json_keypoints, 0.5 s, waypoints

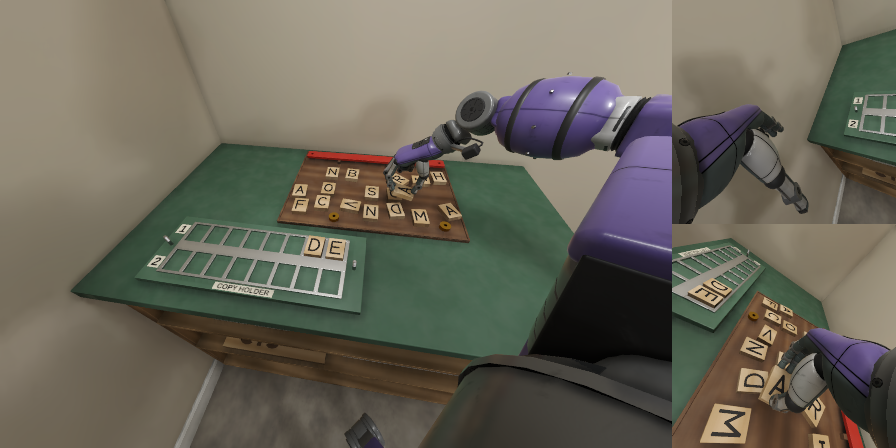R 402 -496 78, 0 -1 -100, 88 48 0, 41, tips 15 18 125, 23 73 125, 6 74 125, -10 41 58. L 525 251 247, 0 0 -100, -100 0 0, 96, tips 15 12 123, 21 -106 124, 4 -106 125, -13 -107 122. Base. Head -40 47. Camera 152 -51 448, 52 -44 -73, -64 -76 0
{"right": {"points": [402.1, -494.4, 198.3, 375.8, -510.2, 78.4, 429.1, -481.1, 78.3], "thumb": [14.5, 17.7, 124.6], "index": [23.3, 73.1, 124.9], "middle": [6.4, 73.6, 124.8], "ring": [-9.8, 41.2, 57.8]}, "left": {"points": [525.5, 251.2, 367.0, 467.1, 251.2, 247.2, 583.1, 251.2, 246.9], "thumb": [15.0, 12.0, 123.1], "index": [21.1, -105.7, 124.2], "middle": [4.0, -106.2, 125.3], "ring": [-12.6, -106.9, 121.5]}, "base": [0.0, 0.0, 0.000], "head": [-0.701, 0.822]}

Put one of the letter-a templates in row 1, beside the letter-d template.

{"right": {"points": [423.2, -389.1, 197.7, 401.1, -392.1, 77.6, 446.9, -390.1, 77.8], "thumb": [17.5, 39.7, 119.6], "index": [22.5, 64.6, 123.4], "middle": [5.6, 63.7, 121.9], "ring": [-9.8, 42.2, 55.8]}, "left": {"points": [525.5, 251.1, 367.1, 467.2, 251.1, 247.3, 583.2, 251.0, 247.0]}, "base": [0.1, 0.1, 0.000]}
